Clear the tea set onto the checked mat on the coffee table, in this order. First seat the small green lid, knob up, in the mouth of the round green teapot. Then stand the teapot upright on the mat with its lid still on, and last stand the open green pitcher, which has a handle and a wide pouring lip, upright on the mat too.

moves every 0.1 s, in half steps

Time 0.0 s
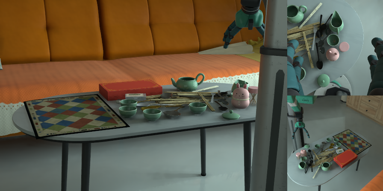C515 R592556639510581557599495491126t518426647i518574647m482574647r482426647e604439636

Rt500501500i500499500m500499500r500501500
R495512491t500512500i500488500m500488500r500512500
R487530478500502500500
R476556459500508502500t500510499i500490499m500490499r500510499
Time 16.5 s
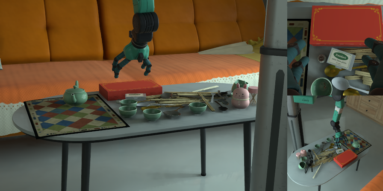C515 R489589660479580556593500536105t518439647i518561646m482561647r482439647e498463628

R633502526504526499500
R635502525504526499500
R637502525504528499500
R635502525504528501500
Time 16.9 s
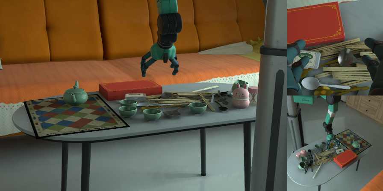C515 R517589665489578561598500518105t518439647i518561646m482561647r482439647e515465639

R633502526504528501500
R633502526504526499500
R633500526504526499500
R635500527502526500500
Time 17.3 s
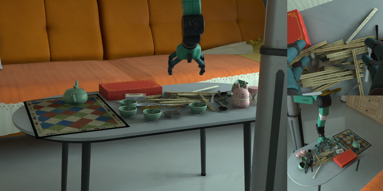C515 R545589670501577564600500499105t518439647i518561646m482561647r482439647e539467646

R637502527502524500500
R633502526504522499500
R635502525504522499500
R633500526502522500500
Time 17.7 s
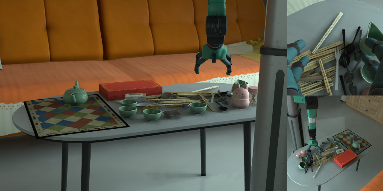C515 R573589676511576565599500483105t518439647i518561646m482561647r482439647e565467648

R629500526502518498500
R620500523502514498500
R604500520502512500500
R579500515502508500500
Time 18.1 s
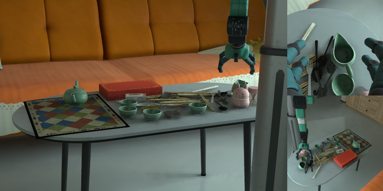C515 R596589680517575564596500474105t518439647i518561646m482561647r482439647e585467645

R550500509500506500500
R523500503
hold
hold
hold
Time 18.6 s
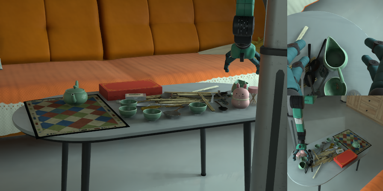C515 R601589680519575564596500472105t518439647i518561646m482561647r482439647e590467643

hold
R500518500t500504500i500496500m500496500r500504500
R500538500
R500562500t501500500i500498500m500500499r500501500
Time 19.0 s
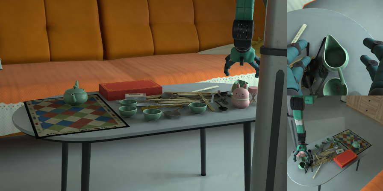C515 R601594681519575564596500472099t518443647i518558646m482558647r482442647e590470643

R500572500t500505501i500490501m500492501r500510501
R500568498t500501500i500499500m500499500r500501500
R500554498t500504501i500492501m500491501r500509501
R500540500t500498500i500504500m500502500r500497500
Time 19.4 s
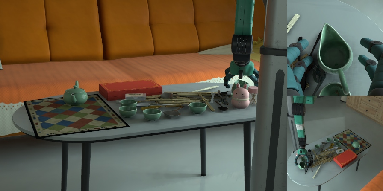C515 R601607680519575564596500472091t518445647i518552647m482553647r482448647e589483640

R500526500
R500514500500498500500t500498499m500504499r500495499
hold
hold
hold
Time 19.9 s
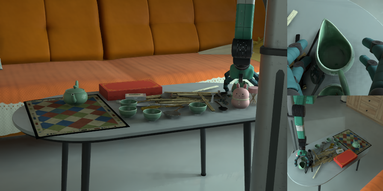C515 R601610680518575564596500473097t518443646i518557647m482557647r482443647e589487639

Rt500509500i500495500m500494500r500506500
Rt500515500i500489500m500488500r500512500
Ri500489500m500488500r500512500
Rt500506500i500489500m500488500r500512500
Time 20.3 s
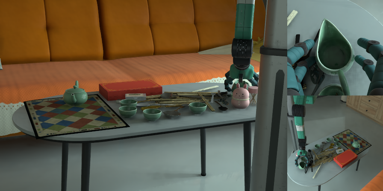C515 R601610680518575564596500473074t518457647i518547647m482546647r482454646e589487639

Ri500489500m500488500r500512500
Rt500502500i500489500m500488500r500500501
Rt500505500i500488500m500501500r500499500
Rt500511500i500489500
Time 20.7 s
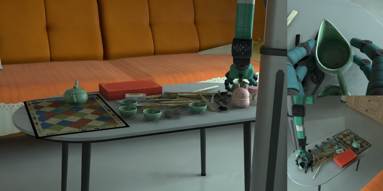C515 R601610680518575564596500473057t518460647i518534647m482542647r482454647e589487639

Rt500512500i500495500r500499500
Rt500503500i500494499m500493500r500506500
Rt500510498i500479494m500478497r500520498
Rt500519495i500467488m500465492r500532494
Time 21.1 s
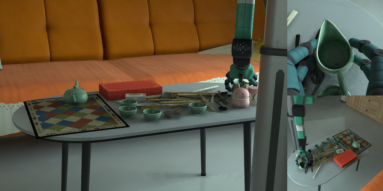C515 R601610681518575564596500473052t519463647i518531647m482541647r482456647e589487639

R498500500t500524493i500465486m500464490r500535492
R498488500i500467488m500466491
R500474500
R500454502
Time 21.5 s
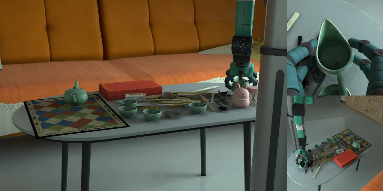C515 R601606680518575564596500473050t519464646i518530646m482540646r482456647e589485640

R500442500
R500442500
R500454500
R500472500
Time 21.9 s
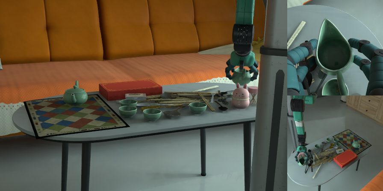C515 R601596680518575564596500473050t519464646i518530646m482540646r482456647e590474642

hold
hold
hold
R483500492500498500500
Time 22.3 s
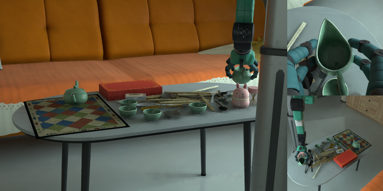C515 R601595680518575564596500473050t519464646i518530646m482540646r482456647e590473642

R461500481500496500500
R433500467500492500500
R411500456500488500500
R391502447500482500500
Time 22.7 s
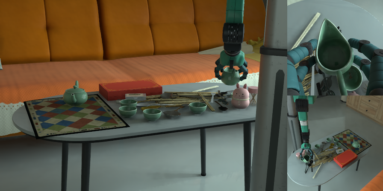C515 R586595673514575565598500479050t519464646i518530646m482540646r482456647e582473645

R383502442500478500500
R376502439500476500500
R378500440502474500500
R378500440500472500500
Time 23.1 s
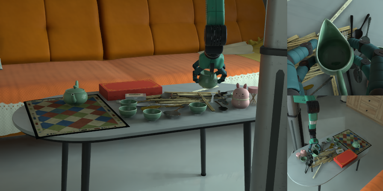C515 R560595661503575567600500497050t519464646i518530646m482540646r482456647e562477647

R378500440500470500500
R378500440500468500500
R378502440500468500500
R378502440500468500500
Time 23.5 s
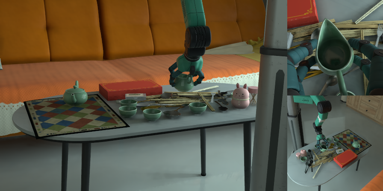C515 R535595649488575565598499519050t519464646i518530646m482540646r482456647e536481643

R378502440500466500500
R378500440500466500500
R376500441500466500500
R379500442500468500500
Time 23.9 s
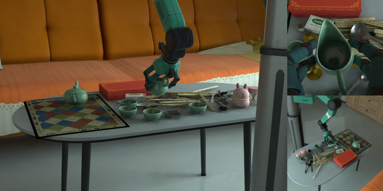C515 R509596637474575561591499541050t519464646i518530646m482540646r482456647e509483631

R378500440498470502500
R378500440498470502500
R376500441500470500500
R377500443500472500500
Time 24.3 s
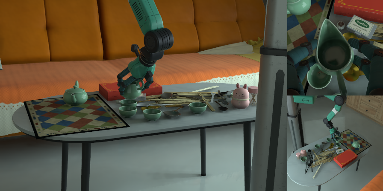C515 R484596625461575554581499559050t519464646i518530646m482540646r482456647e487481613

R376500441500474500500
R376504441500476500500
R381510442500480500500
R394526448498484500500
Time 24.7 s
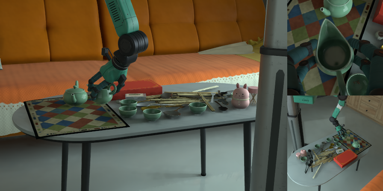C515 R459598613453575547571499571050t519464646i518530646m482540646r482456647e472477593

R413544458498488500500
R444552474
R474548488
R493536497
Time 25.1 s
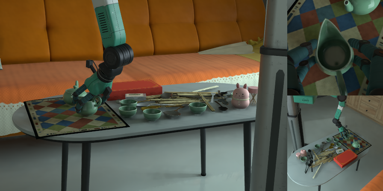C515 R449608608452575545568500573050t519464646i518530646m482540646r482456647e470484583

R500526500
hold
R502506498
hold
hold
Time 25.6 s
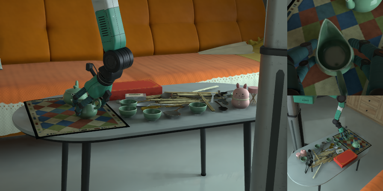C515 R448609608451575545568500573050t519464646i518530646m482540646r482457646e471487583

R502506500t499517496i501475493m501473495r501526496
R502502500t500506499i500491498m500491499r500509499
R502488500t500499500i500501500m500501500r500499500
R502472500t500497500i500503500m500503500r500497500
R500444500t500495500i500504500m500504500r500496500
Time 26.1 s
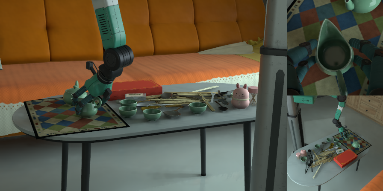C515 R448607608452575545568500574055t519461646i518533646m482543646r482454646e470485583

R504420497t500482500i500524500m500516500r500484500
R512406488t500479500i500530500m500523500r500478500
R525410476t500482500m500516500r500485500
R530426471r500496500
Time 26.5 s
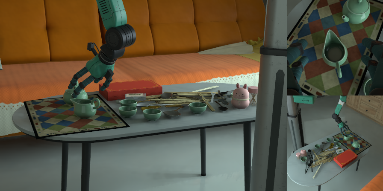C515 R451589606451575545568500574103t519441647i518560647m482562647r482435647e467468583

R529450474r500502500
R518474485i500501500
hold
hold
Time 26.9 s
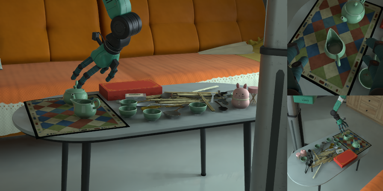C515 R455582602451575545568500573110t519437647i518563646m482563647r482437647e465463581

hold
hold
hold
hold
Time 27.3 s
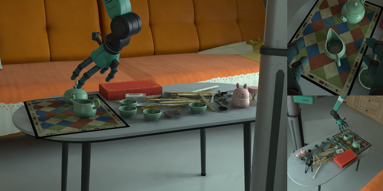C515 R455583602452575545568500573110t519437647i518563647m482563647r482437647e465463581

hold
hold
hold
hold
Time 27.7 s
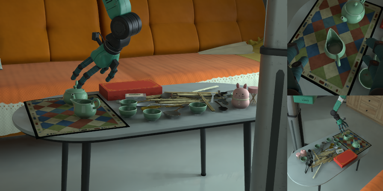C515 R455583602452575545568500573110t519437647i518563647m482563647r482437647e465463581

done
